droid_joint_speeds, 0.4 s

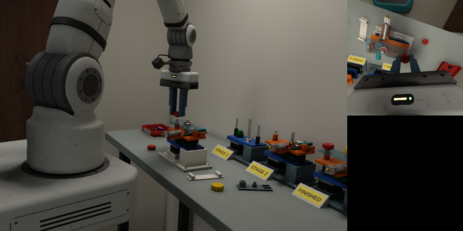R joints -21 22 117 0 41 -167, 481 165 139, -1 -1 -100, -16 99 -1, 24. Torso joints 471. Base. Camera -233 -660 349, 63 75 -20, 77 -64 5

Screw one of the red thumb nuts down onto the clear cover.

[0.00, 0.05, 0.01, 0.00, -0.06, 0.00, 1.00, 0.000, 0.000, 0.000, 0.000]
